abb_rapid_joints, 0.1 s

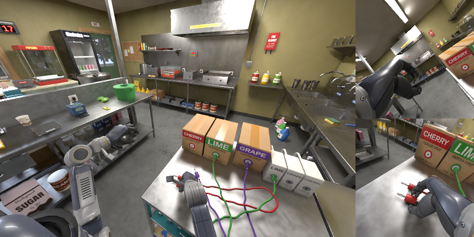R joints -69 27 37 84 -22 -62 37, 483 139 16, 5 35 -94, 100 1 6, 30, tips 15 24 124, 23 69 126, 6 69 125, -10 40 66, -21 39 60. L joints 57 28 -8 108 64 -72 -37, 505 409 257, 70 -11 -70, -70 10 -71, 29, tips 15 -25 125, 24 -69 126, 7 -69 125, -10 -40 66, -22 -39 59. Torso joints 641. Base. Camera 119 32 638, 82 29 -49, 33 -94 0
T_ROB_R: MoveAbsJ [-69.2,27.2,36.5,84.5,-22.3,-61.9,37.5], vmax, fine, tool0;
T_ROB_R: g_MoveTo 29.7;
T_ROB_R: Set_thumb [14.9,24.2,124.0];
T_ROB_R: Set_index [23.3,69.2,125.7];
T_ROB_R: Set_middle [6.3,68.6,124.9];
T_ROB_R: Set_ring [-9.7,40.3,65.9];
T_ROB_R: Set_little [-21.4,38.9,59.6];
T_ROB_L: MoveAbsJ [57.3,27.9,-8.0,107.8,63.8,-72.3,-37.0], vmax, fine, tool0;
T_ROB_L: g_MoveTo 29.4;
T_ROB_L: Set_thumb [14.8,-24.6,124.7];
T_ROB_L: Set_index [23.5,-68.8,125.7];
T_ROB_L: Set_middle [6.7,-69.0,125.0];
T_ROB_L: Set_ring [-9.9,-40.3,66.0];
T_ROB_L: Set_little [-21.7,-39.4,59.1];
Set_torso [640.7];
Set_base [0.0,0.0,0.0];

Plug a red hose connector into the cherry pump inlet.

T_ROB_R: MoveAbsJ [-69.2,27.1,36.5,84.2,-22.3,-61.8,37.5], vmax, fine, tool0;
T_ROB_R: g_MoveTo 29.8;
T_ROB_R: Set_thumb [14.9,24.3,124.0];
T_ROB_R: Set_index [24.0,69.4,125.3];
T_ROB_R: Set_middle [6.3,68.6,125.1];
T_ROB_R: Set_little [-21.1,39.1,59.1];
T_ROB_L: MoveAbsJ [57.3,28.0,-8.0,107.6,63.8,-72.3,-37.0], vmax, fine, tool0;
T_ROB_L: g_MoveTo 29.5;
T_ROB_L: Set_thumb [14.2,-24.6,124.7];
T_ROB_L: Set_index [23.6,-69.6,125.7];
T_ROB_L: Set_ring [-9.9,-40.4,66.1];
T_ROB_L: Set_little [-21.6,-39.4,59.2];
Set_base [0.1,0.0,0.0];
